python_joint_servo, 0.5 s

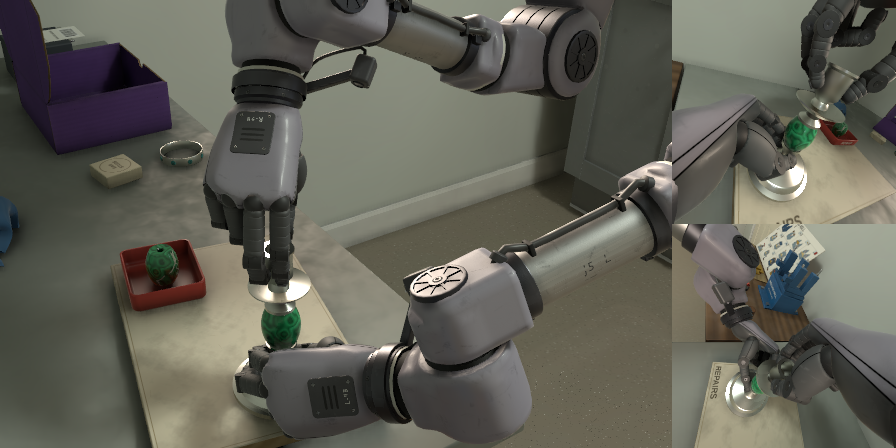R joints 27 -10 88 16 -89 -41, 585 -121 167, 0 0 -100, 67 74 0, 21, tips 15 28 124, 22 65 125, 5 64 125, -12 41 57, -28 39 52. L joints 37 -16 34 62 -45 -23, 590 -118 58, -18 -85 -50, -97 22 -3, 16, tips 15 -30 124, 21 -58 125, 5 -64 126, -12 -43 56, -28 -40 51. Torso joints 604. Base. Camera 870 392 562, -48 -71 -52, -83 56 0
right.servo_j([0.479, -0.181, 1.536, 0.285, -1.550, -0.722])
right.gripper.move(0.021)
right.move_thumb(0.015, 0.028, 0.124)
right.move_index(0.022, 0.065, 0.125)
right.move_middle(0.005, 0.064, 0.125)
right.move_ring(-0.012, 0.041, 0.057)
right.move_little(-0.028, 0.039, 0.052)
left.servo_j([0.641, -0.272, 0.599, 1.084, -0.788, -0.401])
left.gripper.move(0.016)
left.move_thumb(0.015, -0.030, 0.124)
left.move_index(0.021, -0.058, 0.125)
left.move_middle(0.005, -0.064, 0.126)
left.move_ring(-0.012, -0.043, 0.056)
left.move_little(-0.028, -0.040, 0.051)
torso.move(0.604)
base.move(0.000, 0.000, 0.000)

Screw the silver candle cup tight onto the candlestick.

right.servo_j([0.438, -0.226, 1.580, 0.158, -1.487, -0.590])
right.gripper.move(0.025)
right.move_thumb(0.015, 0.026, 0.124)
right.move_index(0.022, 0.067, 0.126)
right.move_middle(0.005, 0.065, 0.125)
right.move_ring(-0.011, 0.041, 0.057)
right.move_little(-0.027, 0.039, 0.052)
left.servo_j([0.633, -0.271, 0.604, 1.074, -0.791, -0.390])
left.gripper.move(0.001)
left.move_thumb(0.019, -0.056, 0.114)
left.move_index(0.020, -0.040, 0.116)
left.move_middle(0.005, -0.054, 0.123)
left.move_little(-0.027, -0.039, 0.051)
